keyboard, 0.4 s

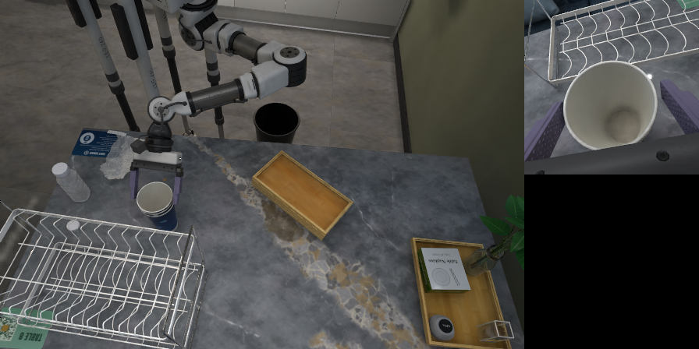R -250 786 433, -10 65 -76, -99 1 13, 101. Base. Camera 1704, 3 84 54, 100 -4 0

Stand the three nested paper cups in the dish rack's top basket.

> f18
